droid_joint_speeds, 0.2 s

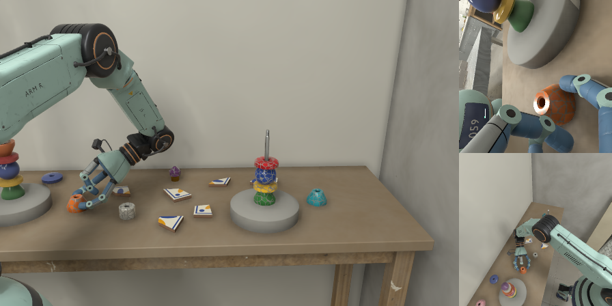R joints 20 64 72 37 94 22, 439 -19 42, -44 77 -47, 23 -41 -88, 56, tips 0 29 102, 35 20 147, -34 20 147. Torso joints 291. Base. Camera -481 -385 514, 93 -2 -37, -2 -100 1

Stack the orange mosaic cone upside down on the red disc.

[-0.02, 0.01, 0.05, 0.01, -0.06, -0.02, 0.61, 0.000, 0.000, 0.000, 0.000, 0.000, 0.000, 0.000, 0.000, 0.000, 0.000, 0.000, 0.000, 0.00]
